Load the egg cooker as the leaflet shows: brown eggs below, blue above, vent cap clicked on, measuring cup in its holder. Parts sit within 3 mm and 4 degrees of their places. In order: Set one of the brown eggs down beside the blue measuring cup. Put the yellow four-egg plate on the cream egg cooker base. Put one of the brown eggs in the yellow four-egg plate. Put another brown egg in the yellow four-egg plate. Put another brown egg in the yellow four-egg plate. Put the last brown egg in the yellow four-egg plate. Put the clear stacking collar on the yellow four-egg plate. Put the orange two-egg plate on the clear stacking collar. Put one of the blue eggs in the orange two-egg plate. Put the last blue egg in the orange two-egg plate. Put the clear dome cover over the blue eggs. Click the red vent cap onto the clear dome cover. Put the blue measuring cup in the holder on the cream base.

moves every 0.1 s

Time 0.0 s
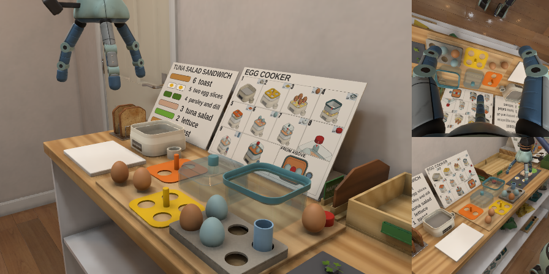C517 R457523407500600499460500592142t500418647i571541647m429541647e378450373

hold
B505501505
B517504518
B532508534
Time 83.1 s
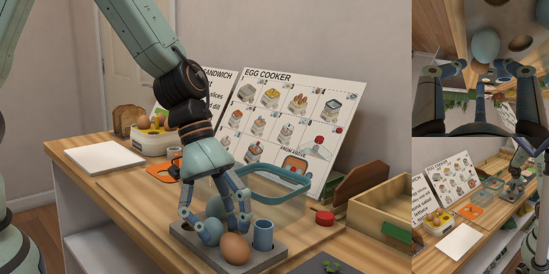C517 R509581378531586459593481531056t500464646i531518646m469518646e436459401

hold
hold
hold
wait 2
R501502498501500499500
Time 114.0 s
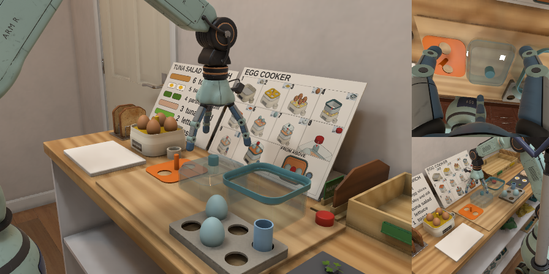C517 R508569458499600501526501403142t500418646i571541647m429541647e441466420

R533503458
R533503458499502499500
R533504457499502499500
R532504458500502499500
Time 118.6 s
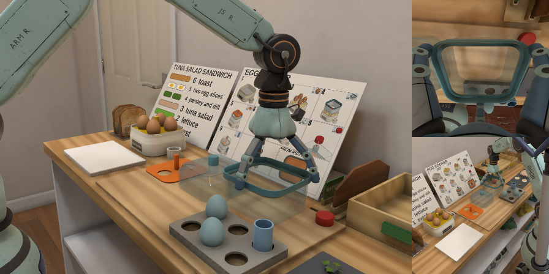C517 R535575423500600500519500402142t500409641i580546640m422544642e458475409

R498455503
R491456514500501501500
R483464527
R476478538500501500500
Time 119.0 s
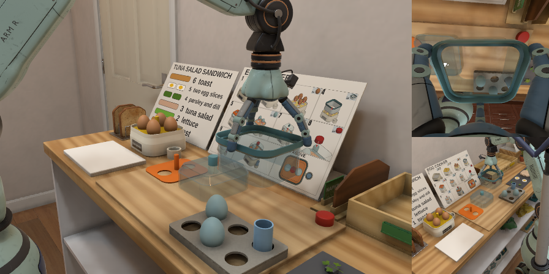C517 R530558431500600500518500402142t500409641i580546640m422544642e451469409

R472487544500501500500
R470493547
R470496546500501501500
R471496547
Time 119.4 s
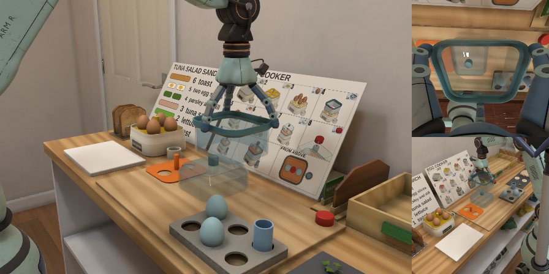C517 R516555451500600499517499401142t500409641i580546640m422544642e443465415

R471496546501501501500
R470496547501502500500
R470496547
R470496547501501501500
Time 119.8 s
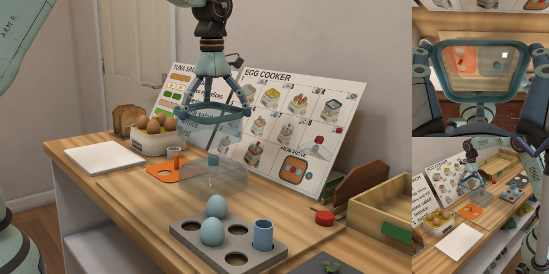C517 R503553472501600500515499401142t500409641i580546640m422544642e438465421

R470497547501501501500
R471497547
R470496547500501500500
R470496547
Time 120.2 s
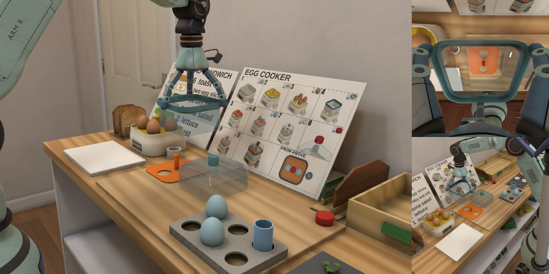C517 R490552493501600499513499401142t500409641i580546640m422544642e435466429

R470496546501501501500t500512505m516492507
R471497546501501501500
R470496547501501501500
R471496546
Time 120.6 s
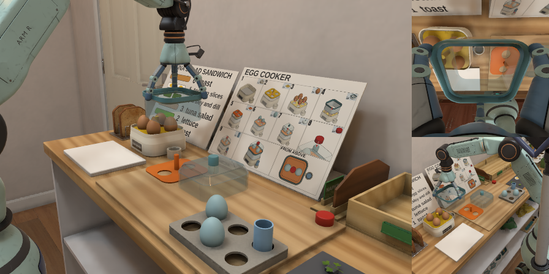C517 R477550513500600500511500401142t500409641i580546640m422545642e432471439

R470497546500501500500
R471498544500502500500
R473499542
R481504530
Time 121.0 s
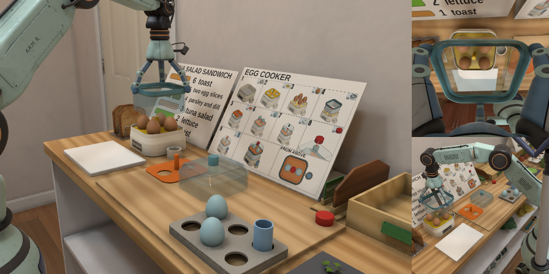C517 R465550532500600499510499400142t500409641i580546640m422545642e429480452

R490508517
R497505506
R499502501
hold
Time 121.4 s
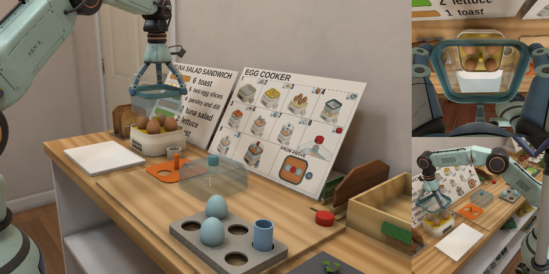C517 R464552535500600500510500400142t500409641i580546640m422545642e429483456

hold
hold
R500506499500501500500
R500514499
R500521500
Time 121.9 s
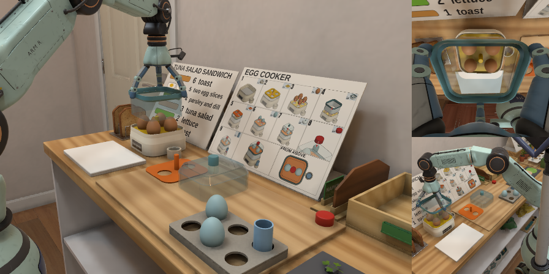C517 R464555534500600500509500400142t500409641i580546640m422545642e429483455

R500525500
R500521500
R500514500
R500510500t501513505i483491507m515491506
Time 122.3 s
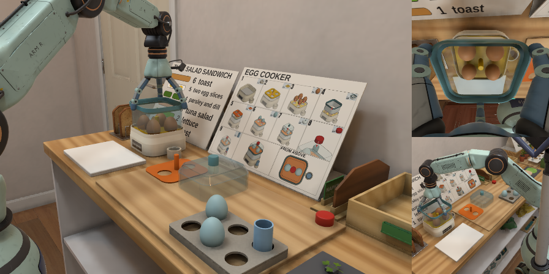C517 R464564535500600500509500400142t500409641i580546640m422545642e430485457

R500508500t500510504i487493506m511493505
R500504500t500503501i496498502m504498502
Rt500498499i501500499m499501499
R499500500t500497498i503501498m498502498
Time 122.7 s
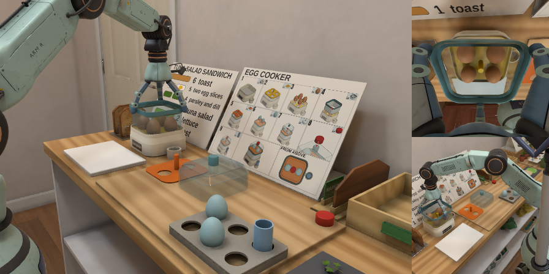C517 R464566535500600500509500400142t500408640i581547639m421545641e430485457

Rt500495497i504502497m496502497
Rt500492494i507504495m493504494
Rt500494496i505503496
Ri502501498m496502497
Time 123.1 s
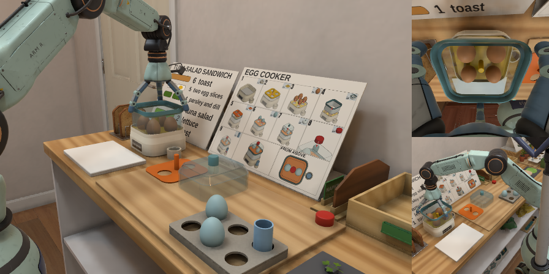C517 R463566535500600500509500400142t500401635i587550635m415549636e430485457

hold
hold
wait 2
R500493500
R501486498t500508506i495497505m505497505
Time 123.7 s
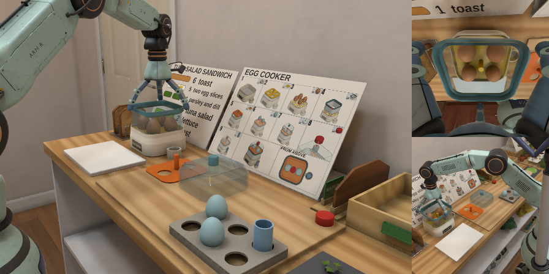C517 R463564535500600500509500400142t500400635i586550635m413550635e430485457

R503481492500498500500t500514509i490494508m511494508
R505480483500495500500t500514509i490494509m511494509
R509487469500491500500t500511507i489494508m511494508
R512496457500488500500t500508503i489494505m510495505
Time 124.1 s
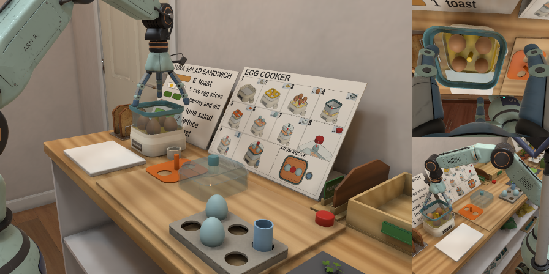C517 R467558524500600500519500402142t500416646i575543645m426543645e429478450

R514500452500487500500t500507502i487493503m512493503
R514500452499487500500t500506500i490494501m510494501
R514500452499486500500t500504500i490494500m510494500
R514500452499486500500t500504500i490494500m510494500
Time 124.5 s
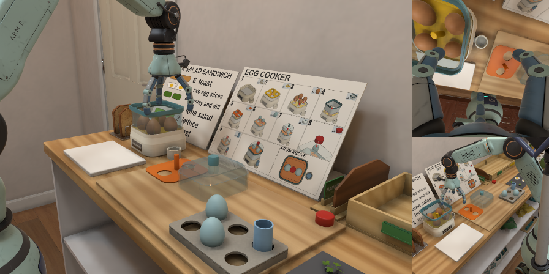C517 R473558503500600500539500408127t500424647i560535647m440535647e429467435

R514502452499486500500t500509500i490494500m510494500
R514507453500486500500t500510500i490494500m510494500
R512519459500486500500t500509500i490494500m510494500
R510531466499485500500t500508500i490494500m510494500
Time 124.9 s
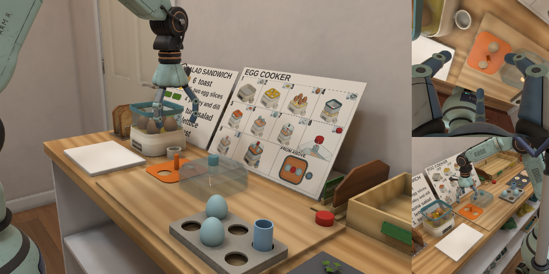C517 R478564483499600501558501419101t500436647i548527647m452527647e428462425

R508538474499486499500t500508500i490494500m510494500
R506538480499488499500t500509500i490494500m510494500
R503530488499491500500t500509500i490494500m510494500
R502519495500495500500t500510500i489494500m511494500
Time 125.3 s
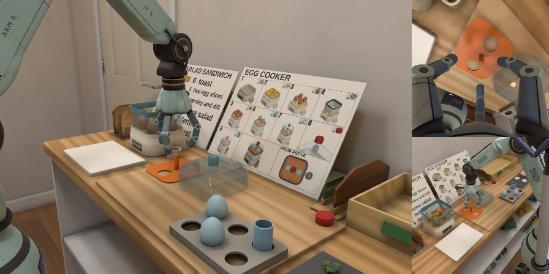C517 R480578476499600500571500429075t500447647i536520647m464520647e432464426

R501509498t500509500i489494500m511494500
Rt500511500i489494500m511494500
Rt500512500i489494500m511494500
Rt500512500i491495500m510495500
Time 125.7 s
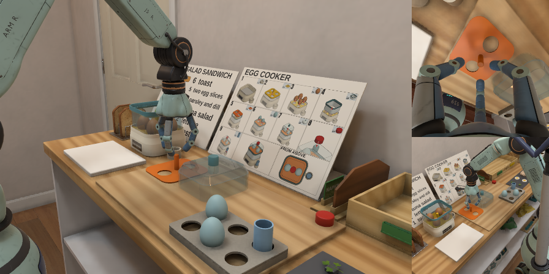C517 R480580476500600500571500430046t500461647i523513647m477513647e433464426

Rt500513500i495497500m505497500
R500500501500499500500t500513500i497498500m504498500
Rt500510499m501499499
R500500500500500500500t500504498i494496497m506496497
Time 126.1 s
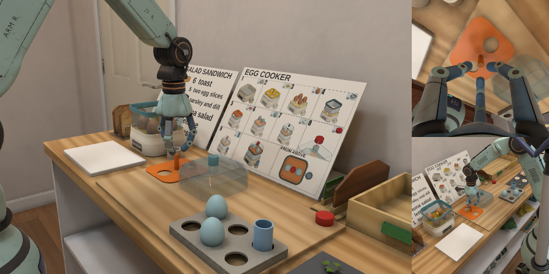C517 R481580476500600500572500430029t500475647i519511647m482511646e433464426

R500501500t500504500i499500500m501500500
R500506503t500504499i495497498m505497499
R501513505t500508497i491495496m509495496
R501517504t500501501i502501501m498501501
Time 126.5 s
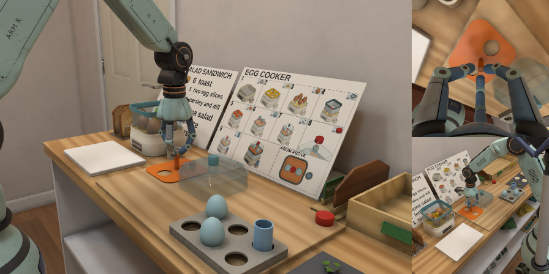C517 R481584477500600500572500430014t500482644i511507644m489507644e434466428

R500517501t500499502
R500510500i507504503m493504503
Rt500499500i503502501
R500500500
Rt500506500i495497500m504497500
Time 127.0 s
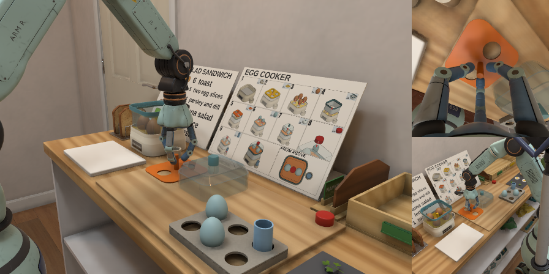C517 R481587477500600500572500430026t500479647i518510647m482511647e436468430

Rt500505500i495497500
Rt500505500i495497500m505497500
Rt500505500i495497500m505497500
Rt500505500i495497500m505498500
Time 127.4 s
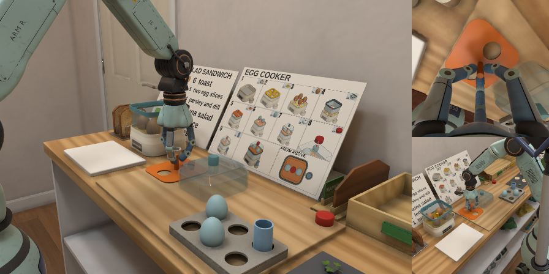C517 R481587477500600500572500430014t500485647i513507647m487507647e436468430

Rt500505500i495497500m505497500
Rt500504498i494497497m506497497
Rt500512493i484491489m515491490
R500501500t500519488i476486481m524486482
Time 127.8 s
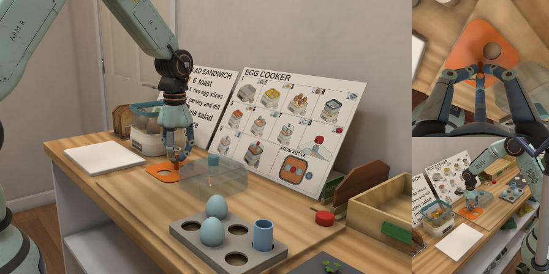C517 R481587477500600500572500430008t500488647i510506647m489506647e436468430

Rt500521487i474485480m526485480
hold
R500498500m525486481
R500492500
R500484500
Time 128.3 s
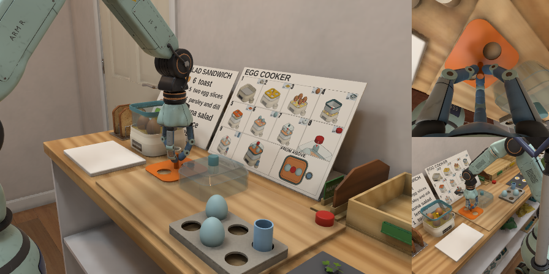C517 R481586477500600500572500430008t500488646i510506646m490506646e436467429

R500471500
R500459501500499500500
R498458505500495500500
R497465509500490500500
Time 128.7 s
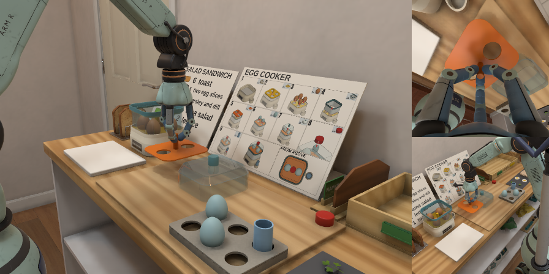C517 R480571478500600500574500433008t500488646i510506646m490506646e430462424

R496472514499486500500
R495475516499483500500
R495477517500482500500
R495477517500482500500
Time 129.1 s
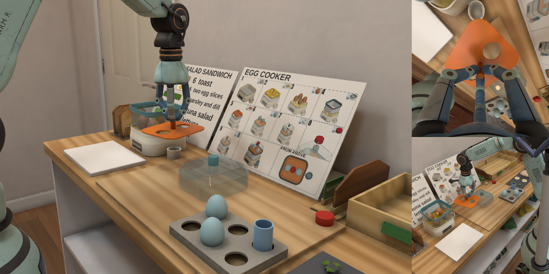C517 R479559485500600500588500452008t500488646i510506646m490506646e428461424

R494479517500482501500
R494481518500482501500
R493487522500482500500
R492492525500481500500i476484481
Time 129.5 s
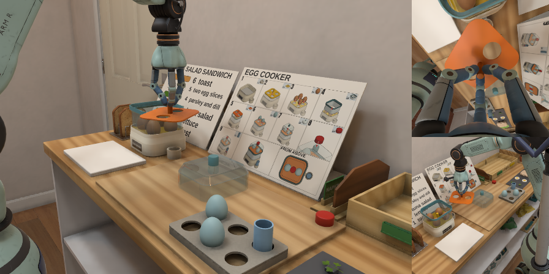C517 R476551493500600500598500478008t500488646i510506646m490506646e427462427

R491496527500482500500
R491498528500482500500
R491498528500482500500
R492498527500482500500
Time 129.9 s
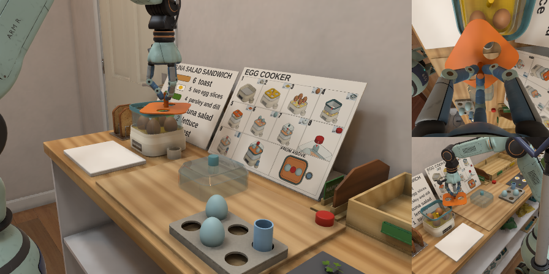C517 R472549505500600499600500506008t500488646i510506646m490506646e428466434

R492498527500482500500
R491498528501482500500
R491498527501482500500
R491498527500482500500
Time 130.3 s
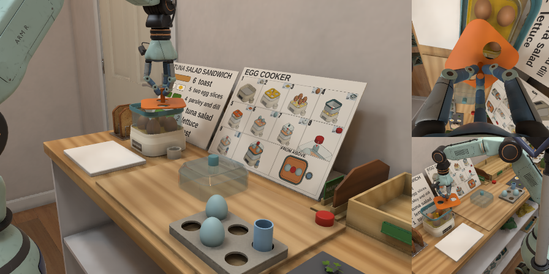C517 R468549517500600499594500533008t500488646i510506646m490506646e428471442

R491498528500482500500
R492499527500482500500
R492501524500483500500
R494504519501485500500
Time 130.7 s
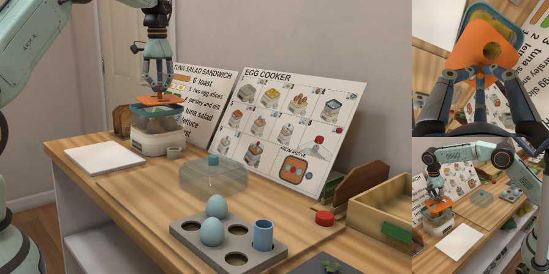C517 R465548529500600499582500557008t500488646i510506646m490506646e428478451

R496506512501488500500
R499506505500492500500
hold
R500501500501499500500
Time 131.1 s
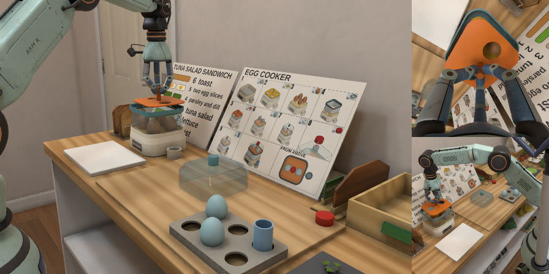C517 R464550532500600499574501567008t500488646i510506646m490506646e429481454

hold
hold
hold
R497503501
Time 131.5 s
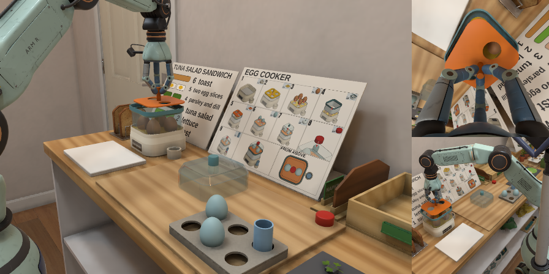C517 R464551532500600500574500568008t500488646i510506646m490506646e428481453

R493505501
R494507501
R496508501
R498508500
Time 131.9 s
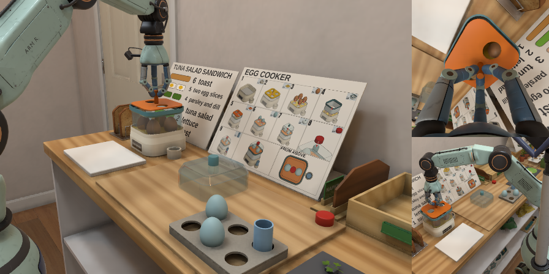C517 R461553533500600500574500568008t500488646i510506646m490506646e428480453

R499508500
R500507500
R500507500t500515492i481487487m519488487
Rt500505497i493495496m507496496
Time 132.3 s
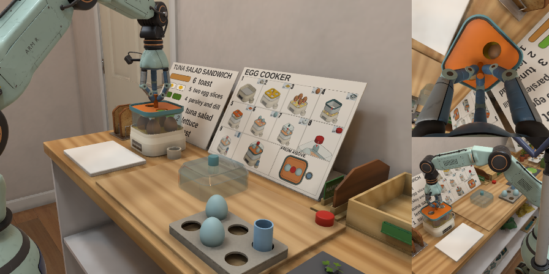C517 R461557533500600500574500568008t500488646i510506646m490506646e428481454

Rt500499500i501501500m499501500
Rt500497500i502502500m497502500
Rt500496500i504502500m496502500
Rt500492500i507504500m493504500
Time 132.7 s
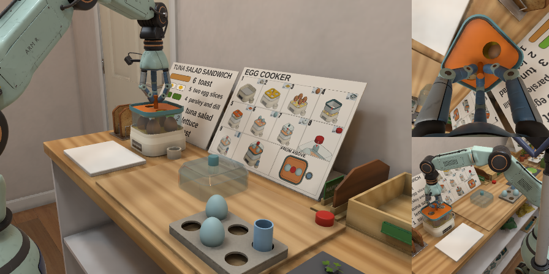C517 R461557533500600500574500568014t500485646i513508647m487507647e428481454

Rt500494500m495503500
Ri504502500
hold
hold
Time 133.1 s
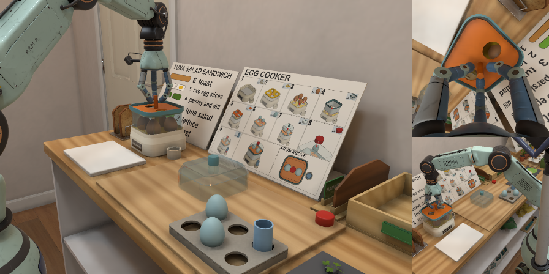C517 R461557533500600500574500568026t500479646i518511647m482510647e428481454

R500492500
R501484497t500494500i505503500m495503500
R504482487t500487500i511506500m489507500
R508484474
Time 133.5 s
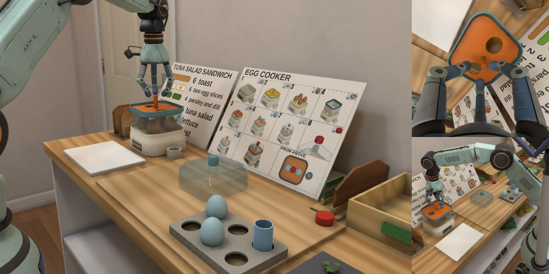C517 R462551529500600500574500568042t500470646i525514647m475514647e427478451

R512492460
R514501451
R515506448
R515508448
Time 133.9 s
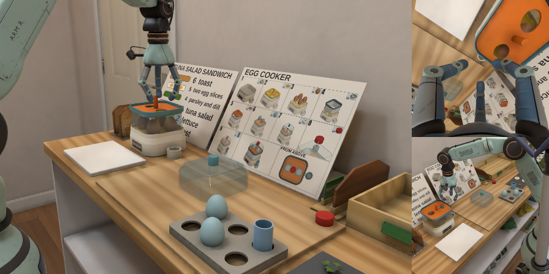C517 R468552508500600501574499568052t500466646i529517647m471517647e427467437

R516510448
R516510448
R516510448
R515510448
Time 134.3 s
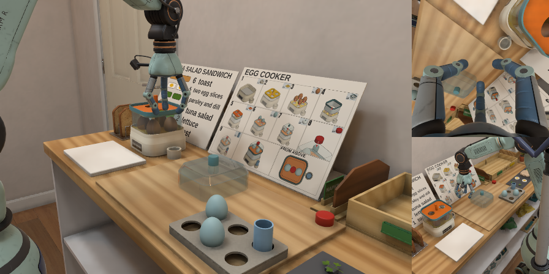C517 R475556485500600501574500568052t500466646i529517647m471517647e426460423

R515510449
R515510449
R515510449
R515510448499501499500
